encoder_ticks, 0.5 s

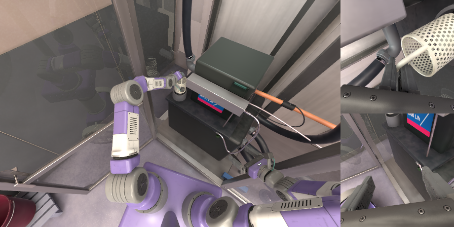R joints 29 16 -23 143 77 51 10, 324 -242 215, 58 60 -56, 71 -70 -1, 94. L joints 15 57 14 77 -16 -11 35, 748 178 223, 86 -22 -46, -24 62 -74, 11. Torso joints 91. Camera 35 22 916, 49 16 -86, 32 -95 0
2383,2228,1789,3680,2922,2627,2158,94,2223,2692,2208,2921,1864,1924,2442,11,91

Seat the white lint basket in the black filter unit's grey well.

2383,2228,1789,3680,2922,2627,2158,94,2236,2728,2218,2901,1850,1912,2435,1,91
